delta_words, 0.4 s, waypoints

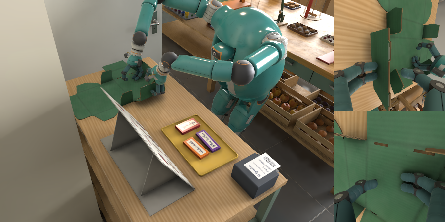R -184 875 1266, -24 93 -26, 62 35 70, 44, tips 0 -31 130, 12 30 131, -12 30 130. L -62 797 1107, -37 85 38, -45 -52 73, 44, tips 0 31 130, 12 -30 131, -12 -31 131. Base. Camera 888, 1 65 76, 100 -2 0

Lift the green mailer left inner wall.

R right 1 down 13 away 1 tipaway 0 open 8t500501500i500500501m500515506 L left 3 up 2 away 3 tipaway 0 close 1t500500500i500500500m500501500 B500500500
